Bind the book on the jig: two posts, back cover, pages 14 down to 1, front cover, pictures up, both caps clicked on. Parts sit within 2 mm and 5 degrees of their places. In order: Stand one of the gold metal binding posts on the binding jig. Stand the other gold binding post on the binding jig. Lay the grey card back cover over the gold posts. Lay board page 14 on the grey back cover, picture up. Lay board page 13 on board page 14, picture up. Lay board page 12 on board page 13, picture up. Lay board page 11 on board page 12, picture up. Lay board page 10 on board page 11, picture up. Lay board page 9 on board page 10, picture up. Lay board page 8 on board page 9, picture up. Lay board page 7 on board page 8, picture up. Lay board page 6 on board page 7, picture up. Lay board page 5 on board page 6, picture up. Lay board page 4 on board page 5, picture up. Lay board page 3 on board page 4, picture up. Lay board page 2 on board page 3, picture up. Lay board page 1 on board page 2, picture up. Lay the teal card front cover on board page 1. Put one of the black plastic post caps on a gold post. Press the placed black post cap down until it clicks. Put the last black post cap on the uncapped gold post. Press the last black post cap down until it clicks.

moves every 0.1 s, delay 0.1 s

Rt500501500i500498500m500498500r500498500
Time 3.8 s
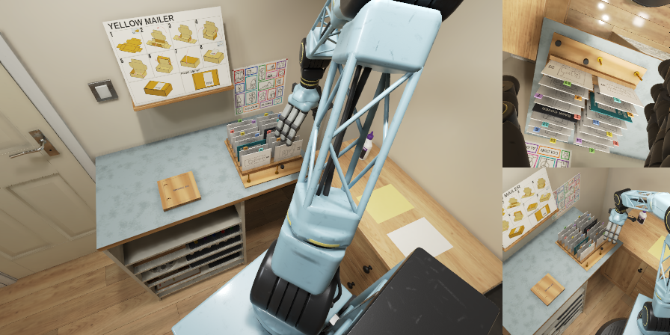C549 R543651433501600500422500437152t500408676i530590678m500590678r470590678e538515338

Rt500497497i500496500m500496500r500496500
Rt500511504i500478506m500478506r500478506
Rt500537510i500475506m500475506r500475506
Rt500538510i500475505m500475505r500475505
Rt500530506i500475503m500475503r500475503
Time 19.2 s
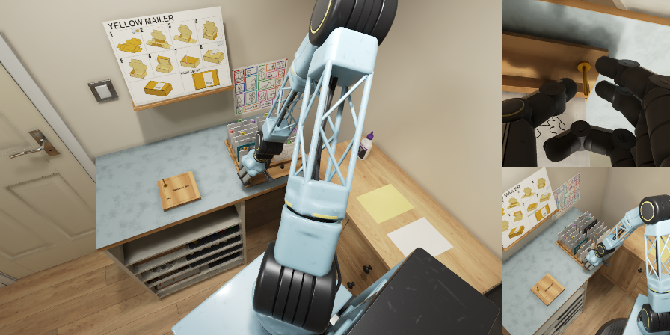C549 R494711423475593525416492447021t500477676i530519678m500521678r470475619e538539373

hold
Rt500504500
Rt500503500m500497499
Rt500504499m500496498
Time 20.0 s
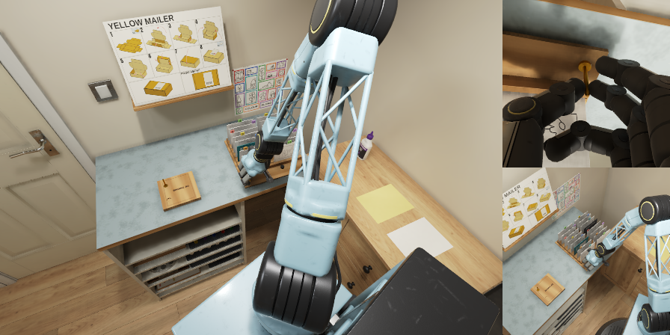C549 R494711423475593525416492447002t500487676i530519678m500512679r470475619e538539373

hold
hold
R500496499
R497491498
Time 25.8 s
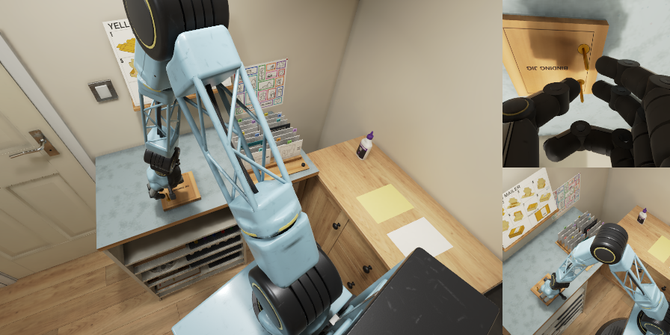C549 R411697399473593526411486457013t500481676i530519678m500517678r470475619e470529350

R526481514497512507500
R525484511497510506500
R524486512497509506500
R527487514497510506500
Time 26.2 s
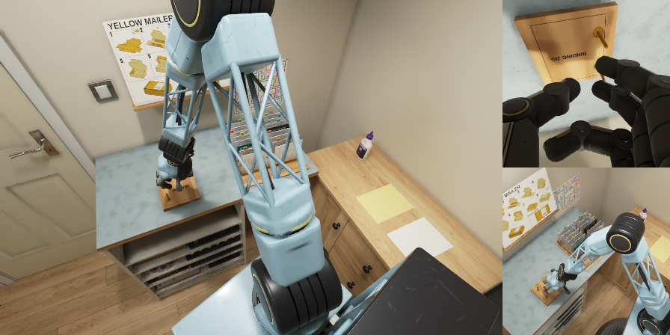C549 R419689402469591527407477472013t500481676i530519678m500517678r470475619e486524352

R529487515496510506500
R529487515496510506500
R533486517495511506500
R538486520494512507500
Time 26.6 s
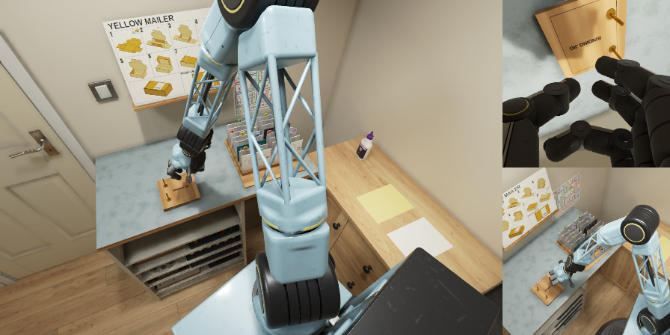C549 R432683409465590527406467488013t500481676i530519678m500517678r470475619e502522353

R542486523493513508500
R546486526492514508500
R548487529490515507500
R548487530489515507500
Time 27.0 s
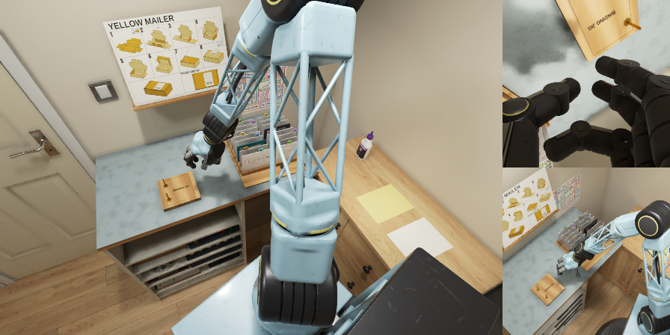C549 R448677417461588526410458508013t500481676i530519678m500517678r470475619e516520351

R547490530489514506500
R549491532489514505500
R548493533488514504500
R546495534487514504500
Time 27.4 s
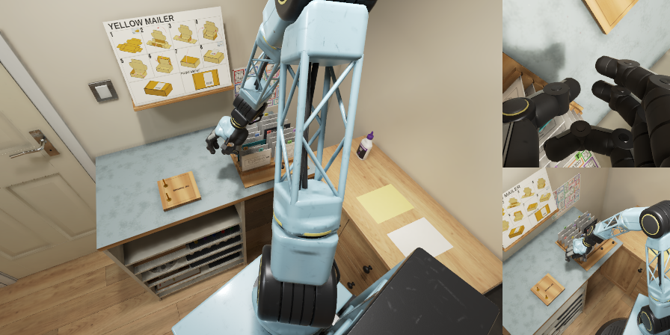C549 R468673429458588520418453533013t500481676i530519678m500517678r470475619e519519350

R546498535487514504500
R546499537486513503500
R545501538486513502500
R542502539486513502500
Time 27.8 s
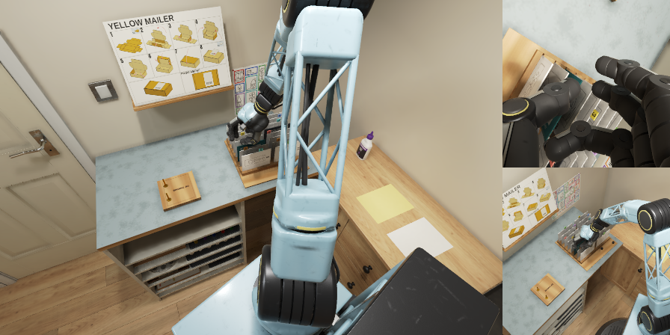C549 R485671441456589513428456554013t500481676i530519678m500517678r470475619e521524357

R542503540486513501500
R541503541486513501500
R538504543485513500500e502535537
R536505543485513500500e502540538
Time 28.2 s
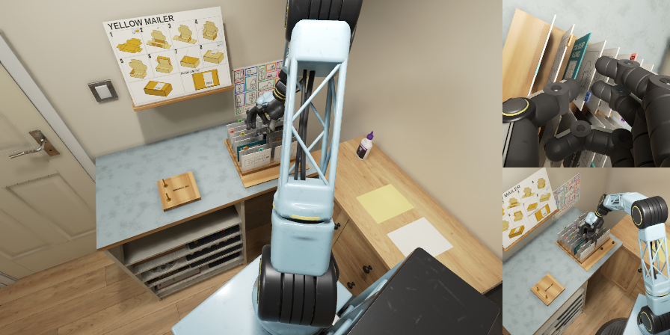C549 R504672459455589502442470576013t500481676i530519678m500517678r470475619e524534370

R534505543485512499500
R532506542486512499500
R527508538487511499500
R521512531489510499500
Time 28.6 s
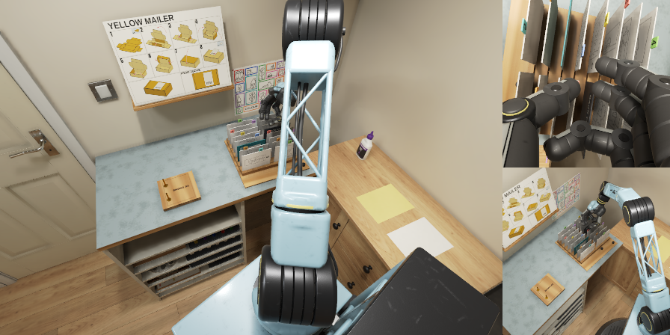C549 R517673473456589491455486588013t500481676i530519678m500517678r470475619e526552386

R513513520493507499500
R505512509
R500508502500501500500
hold
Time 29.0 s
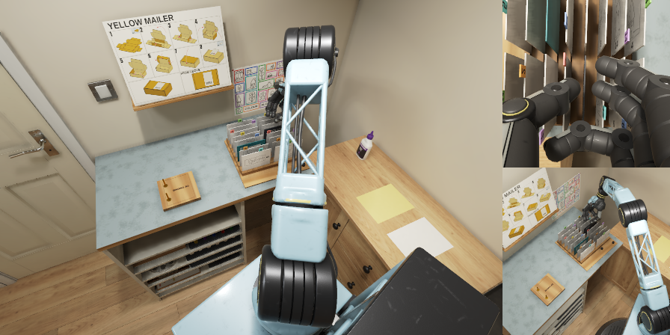C549 R525678484456588484465500594013t500481676i530519678m500517678r470475619e528566395

R500501500
hold
hold
Rt500502500m500496500
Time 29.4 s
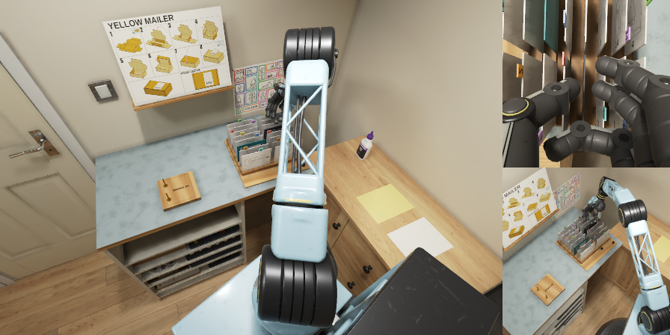C549 R525679484455588484466499594013t500481676i530519678m500517678r470475619e529566395

hold
Rt500502500
hold
Rm500499500
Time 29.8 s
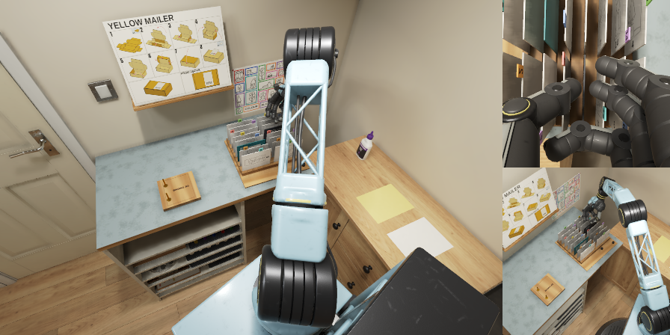C549 R525679484455588485466499594008t500482676i530519678m500514678r470475619e529566395

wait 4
R499508499
R498516499
R498524498
R499525499
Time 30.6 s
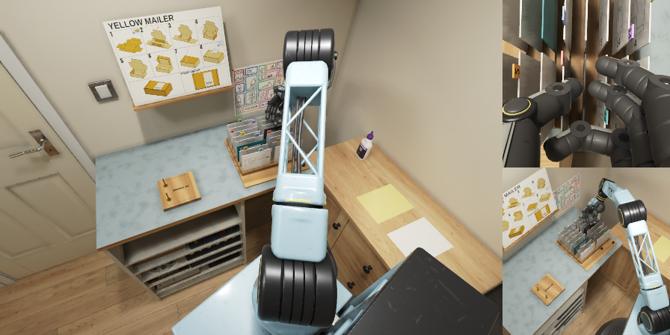C549 R525682484455588485466499594006t500483676i530519678m500513678r470475619e529568396

R500522499
R500516500
R500511500
R500506500
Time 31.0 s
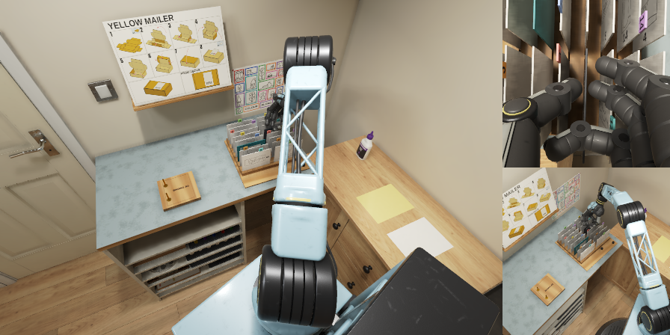C549 R524692484455588484466499594006t500483676i530519678m500513678r470475619e529572398

R500503500
Rm500501500
Rm500502500
hold
Rm500503502
Rt500513496m500488493
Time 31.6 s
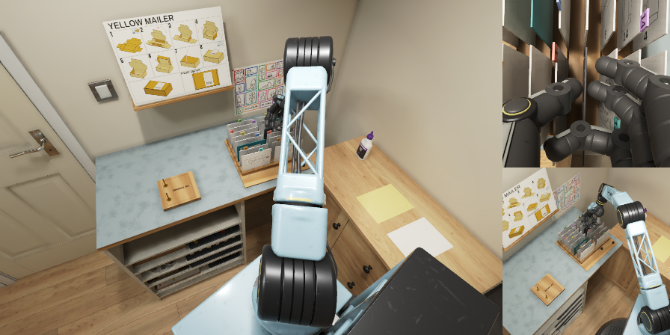C549 R524692484455588485466498594005t500483676i530519678m500512677r470475619e530573398

Rm500484491
Rt500511496
Rt500516493
Rt500517492r500499500
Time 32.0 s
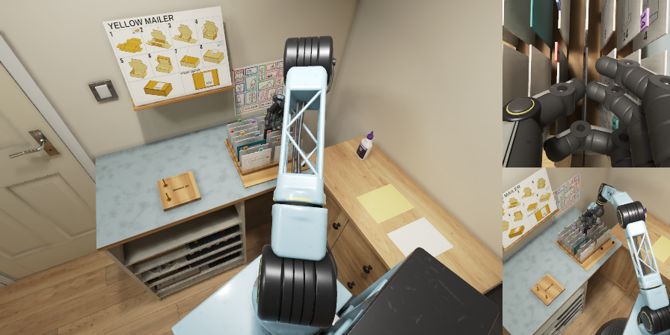C549 R524693484455588485466498594000t500488675i530519678m500509675r470475619e530572398

hold
Rm500485493
Rt500514493
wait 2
R501496499
R501488498
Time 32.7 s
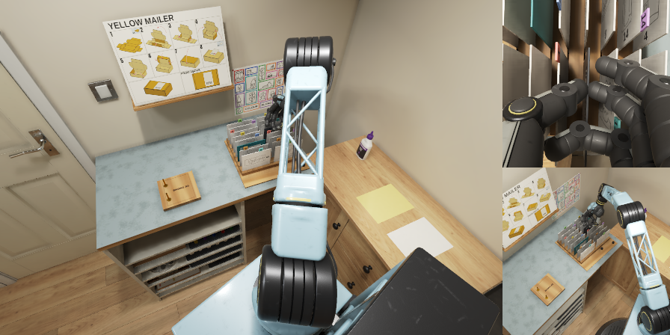C549 R524693484455588485466498594000t500491674i530519678m500511675r470474619e530572398

R501473498
R500459499
R500449500e494476488
R499444500
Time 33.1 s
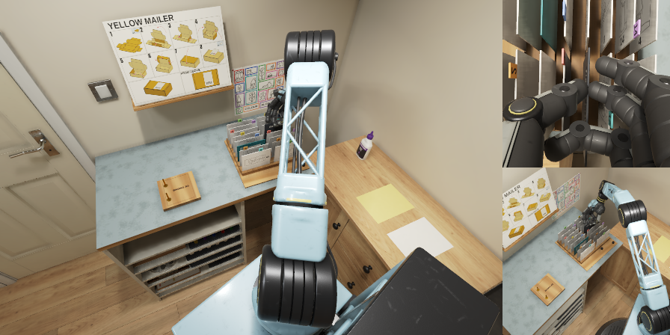C549 R525683483455588485466499594000t500491674i530519678m500511675r470474619e529567395

R499442500
R499443499499501500500
R495450497497505502500
R487459494495510504500
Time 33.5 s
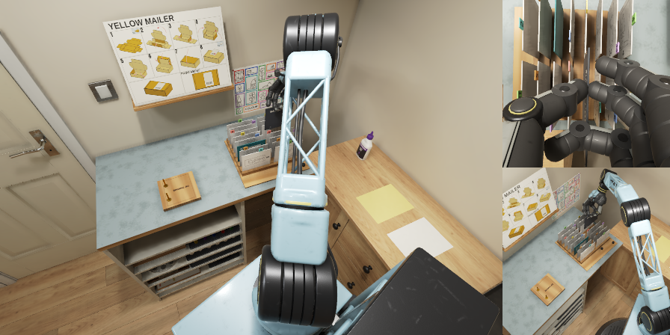C549 R525661483456588485466499594000t500491674i530519678m500511675r470474619e527557390

R478472491494514505500
R471483487493516506500
R465492485492517507500
R462497484491517507500
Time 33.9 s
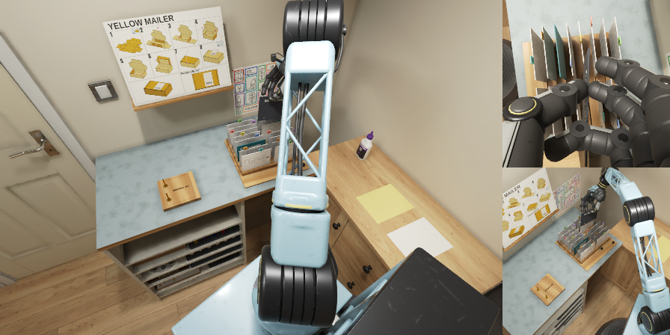C549 R518648481449585487480503598000t500491674i530519678m500511675r470474619e525549384

R460499484490516507500
R459500483490516507500e486487489
R458501482490516507500
R458500481490516507500
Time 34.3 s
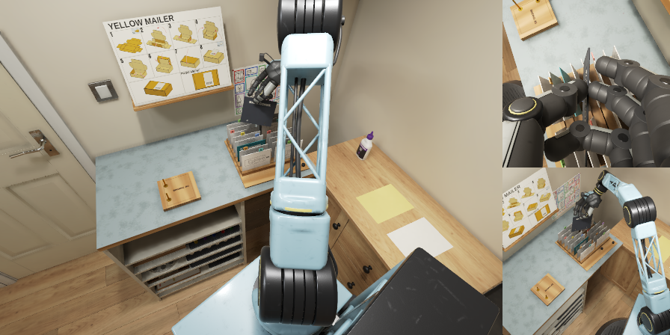C549 R502647475439578490503515599000t500491674i530519678m500511675r470474619e521543379

R458500480489515507500
R458500480489515508500
R457501480488514508500
R458501478488514508500
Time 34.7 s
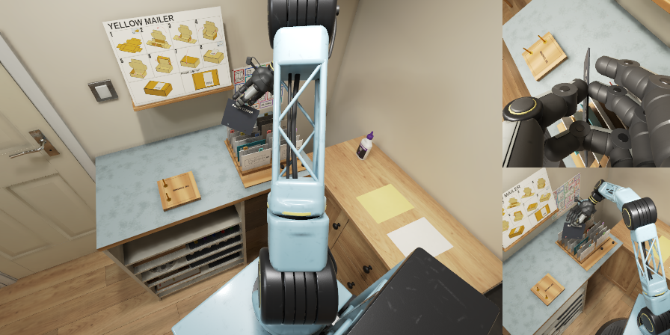C549 R483647466428570494524532591000t500491674i530519678m500511675r470474619e516537374

R459503477488513508500
R459505476488513508500
R461508475487513508500
R462512474486512508500
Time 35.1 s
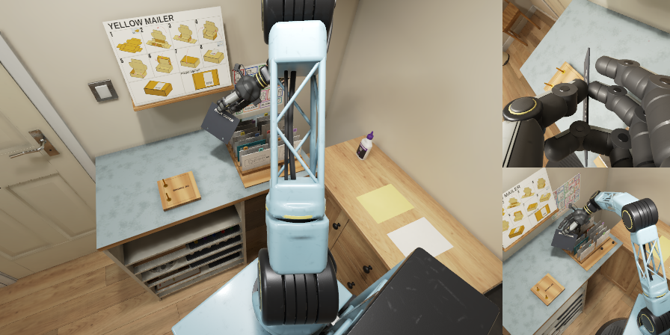C549 R468648459421562497535548581000t500491674i530519678m500511675r470474619e513533369

R463515473486512509500e491499499
R464518472486512509500
R466522470486511509500
R468525469486510509500
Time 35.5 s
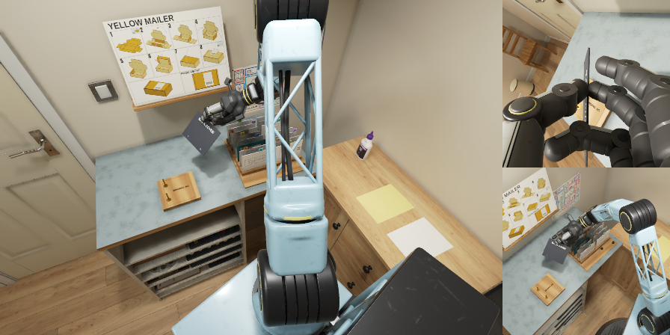C549 R450654447414550502541569560000t500491674i530519678m500511675r470474619e510533369

R471529469486510509500
R472533469485510509500
R475537468485509509500
R478542469485508510500
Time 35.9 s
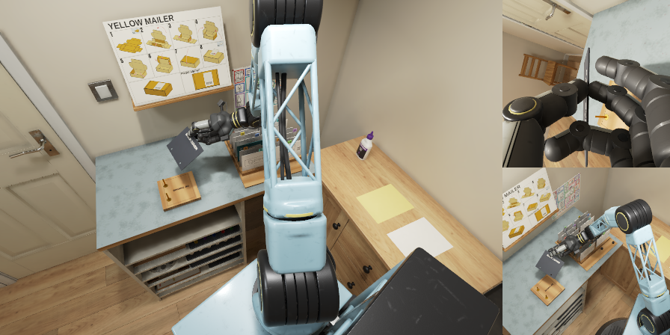C549 R437665435408540506539584539000t500491674i530519678m500511675r470474619e508537374

R481546472485508510500
R484549476485507509500e497546536
R490548483487506508500e498548535
R494543489490504507500
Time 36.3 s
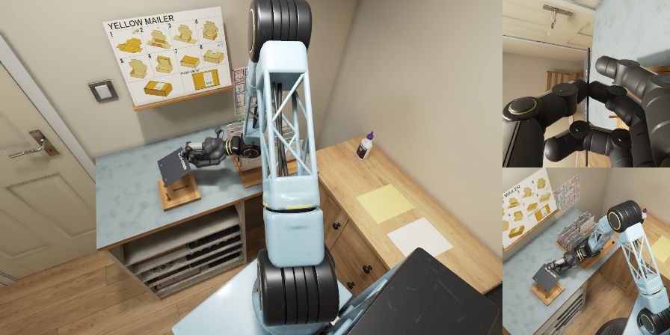C549 R430680425405530509531593519000t500491674i530519678m500511675r470474619e508552387

R498531495493503504500
R500520498496502502500
hold
R500503500
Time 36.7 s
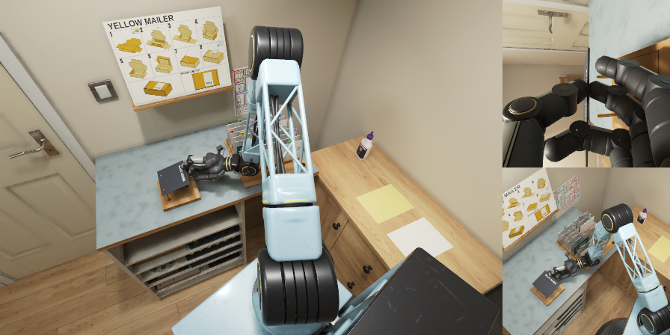C549 R427696421403523511523597505000t500491674i530519678m500511675r470474619e508567396

hold
hold
hold
R501505501501499502500
R502510502502498504500
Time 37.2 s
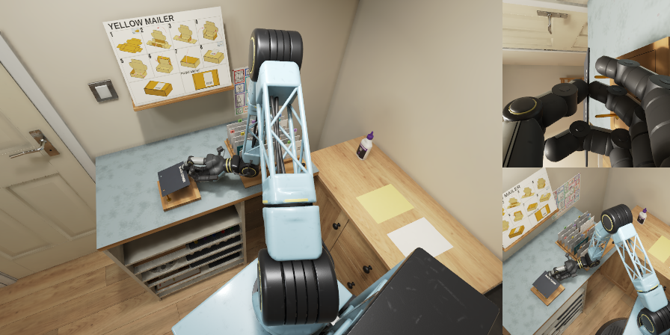C549 R427697421403523511523597504000t500491674i530519678m500511675r470474619e509568397

R502513502501498504500
R501511500
R500508499500500500500
R500506499501500498500
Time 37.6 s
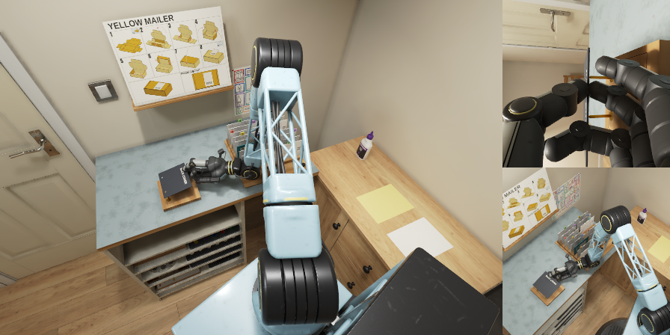C549 R428701421402518509519598506000t500491674i530519678m500511675r470474619e510575400

R500505500
R499504500501500498500
R499508500501500496500
R499510499502500494500
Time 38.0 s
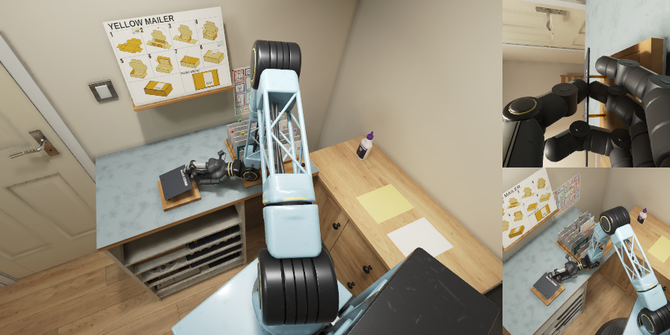C549 R428704421403520509521597507000t500491674i530519678m500511675r470474619e509576400

R499512498502500494500
R499511499502500495500
R499509500502500496500
R499505500
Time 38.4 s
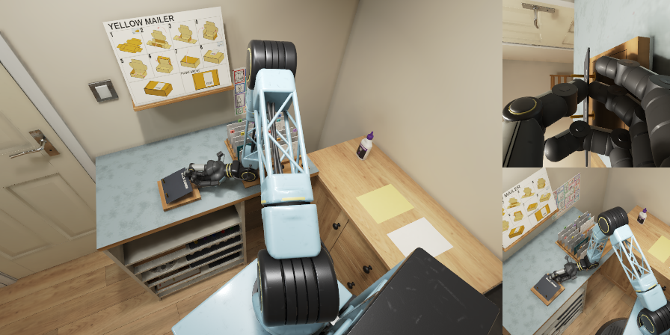C549 R427708421404527510528595510000t500491674i530519678m500511675r470474619e506575400

R499502499501500498500
hold
hold
hold
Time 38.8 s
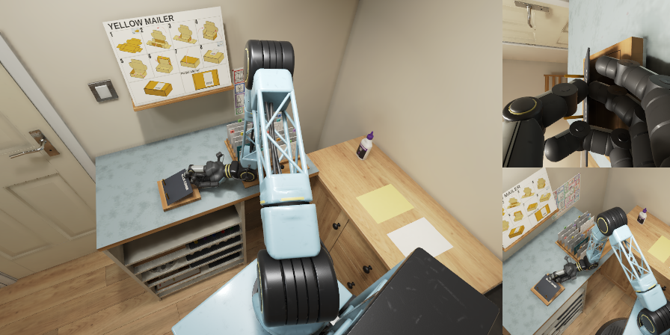C549 R427710421405530510531594512000t500491674i530519678m500511675r470474619e505575400

R500500500t500487502m500507500r500501500
Rt500480503m500510500
Rt500475503m500512499
Rt500492501m500511500
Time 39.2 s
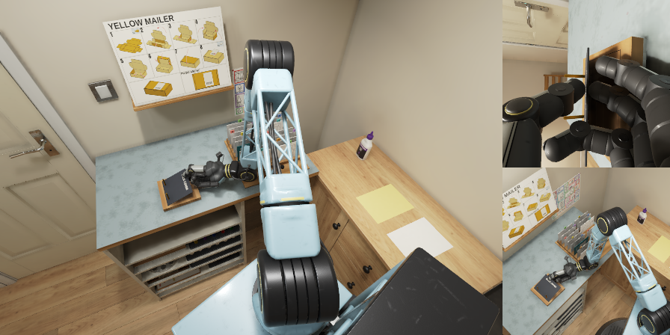C549 R427710421405530510531594512007t500483676i530519678m500513675r470475619e505575400

Rt500505500m500510503
Rt500511499m500509505
Rt500509499m500503504
Rt500506499m500500504
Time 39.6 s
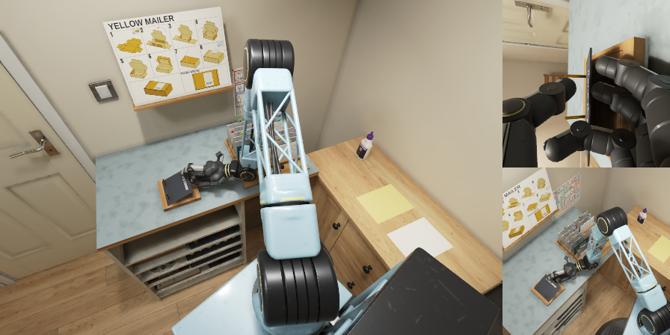C549 R427709421405530510531594512015t500478677i530519678m500516674r470475619e505574400

Rm500499503
Rm500499502
Rm500499499
Rm500499497
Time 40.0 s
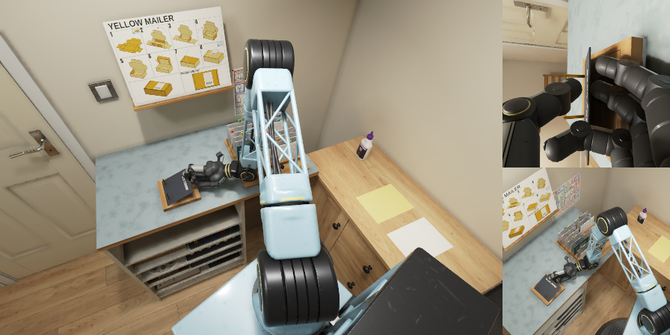C549 R427710421405530510531594512009t500483676i530519678m500515678r470475619e505575400

Rm500502497
Rm500504497
Rm500505497
R502501501500500499500m500506500
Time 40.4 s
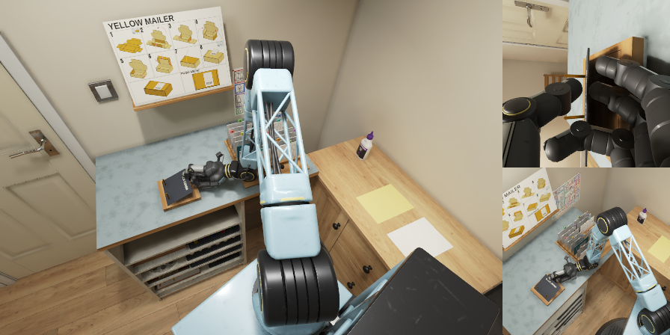C549 R427710421405530510531594512007t500483676i530519678m500513673r470475619e505575400

R504501502500500496500m500507503
R508501503501499493500m500506505
R510501504502499489500m500502504
R511501505503498487500m500499503
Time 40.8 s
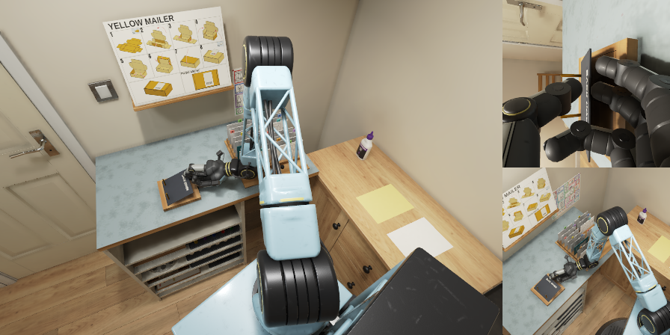C549 R429710422407536510537592513011t500483676i530519678m500517675r470475619e504572398

R509500505506496486500
R507498505509493487500e481477484
R507494506512491488500
R508489509514490490500
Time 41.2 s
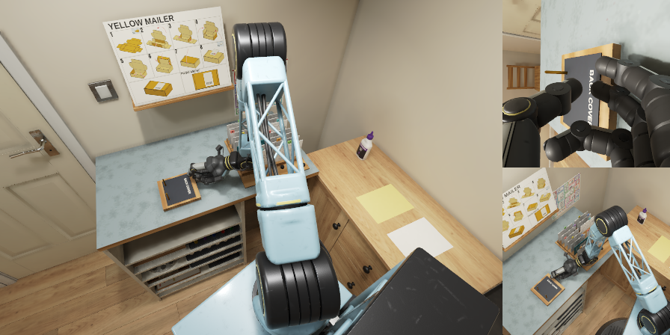C549 R433710423415551508552582524009t500483676i530519678m500515677r470475619e499563393

R512484514514489491500m500500501
R517481520514489491500
R520479524514488491500
R523478526513487491500
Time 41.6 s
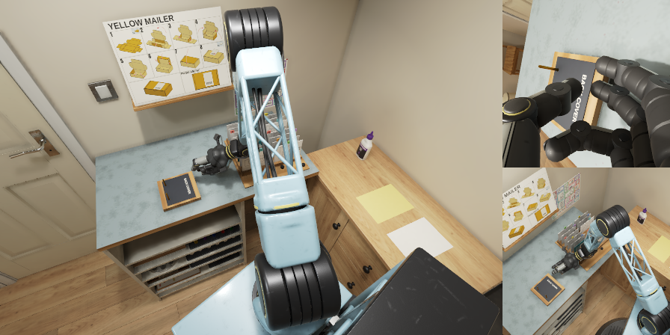C549 R438704430421561507556568547009t500483676i530519678m500515678r470475619e496554386

R525476529513487491500
R527476531512487491500
R527476533512487491500
R529477534512486491500e498492493
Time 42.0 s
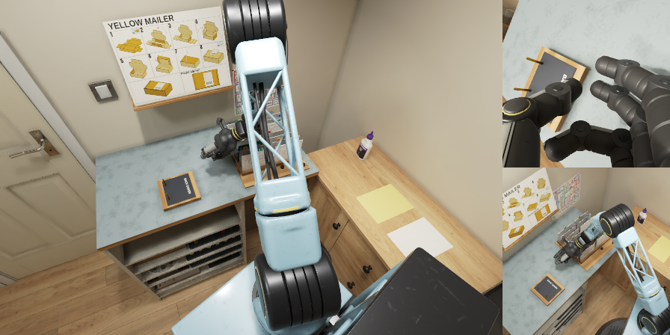C549 R449695441428569504553551568009t500483676i530519678m500515678r470475619e496547381

R530477535512486491500e498495495
R531477535511485492500e500498498
R532479535511485492500
R532481536510485492500
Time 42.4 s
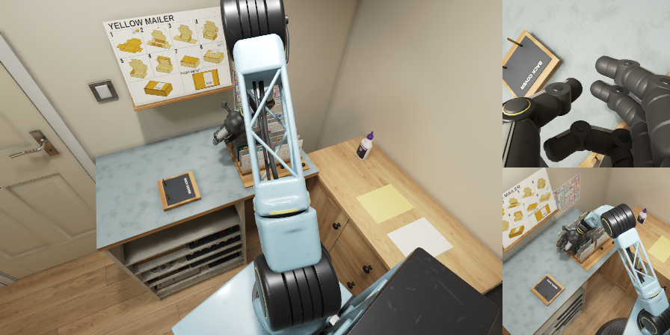C549 R462685455436577502542533585009t500483676i530519678m500515678r470475619e496545379

R532482536510485492500
R533483535510484492500
R534485534510484492500
R533489533509484492500
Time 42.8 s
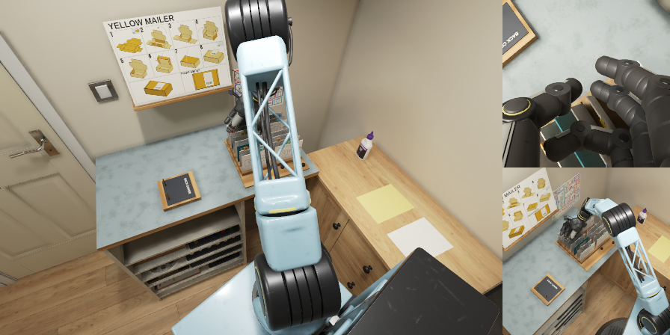C549 R476678469445584500524516596009t500483676i530519678m500515678r470475619e498547381

R532493532508483492500e504516513
R531496531508483493500e504519515
R531500529508483493500
R529504526507483493500
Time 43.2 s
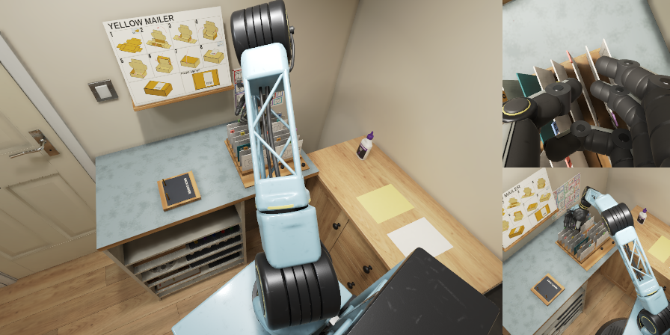C549 R487676481453588498505505600009t500483676i530519678m500515678r470475619e501553386

R525508522507483493500
R519510518506483493500
R513510511506483493500
R506511506505486494500
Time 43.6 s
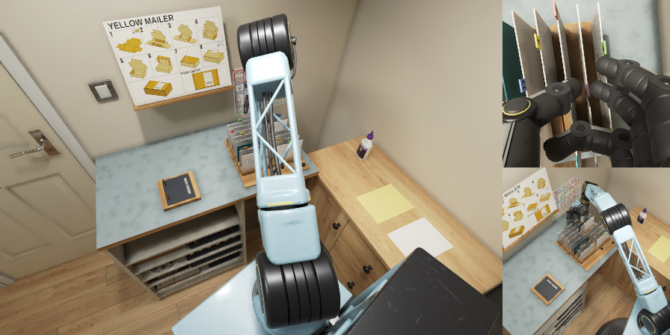C549 R499679490464593495477496597009t500483676i530519678m500515678r470475619e503561392

R501511502503492496500
R500509500
hold
hold
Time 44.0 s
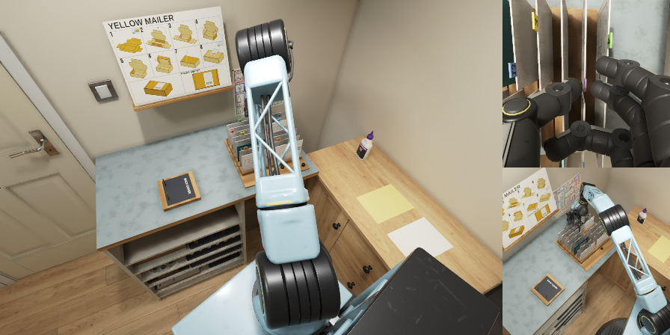C549 R500683491469595495467494594009t500483676i530519678m500515678r470475619e502564394

hold
hold
R500505499
R500509499
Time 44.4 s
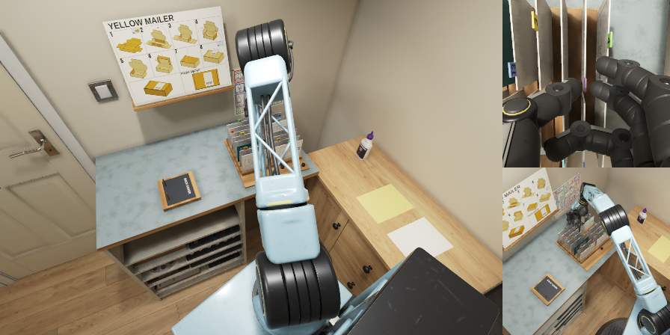C549 R500683491469595495467494594009t500483676i530519678m500515678r470475619e502564394

R499514499
R499514500
R500513500
R500510500
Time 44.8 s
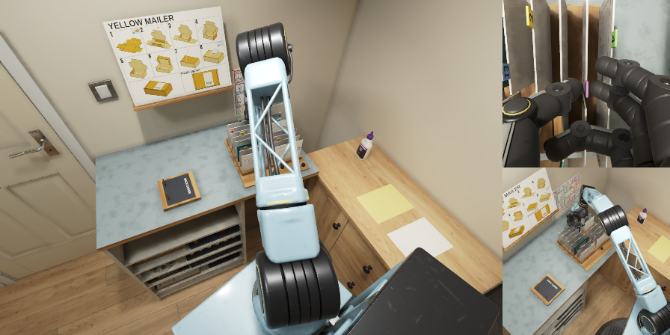C549 R500688491469595495467494594009t500483676i530519678m500515678r470475619e502566395

R500507500
R500504500
R500502500
hold
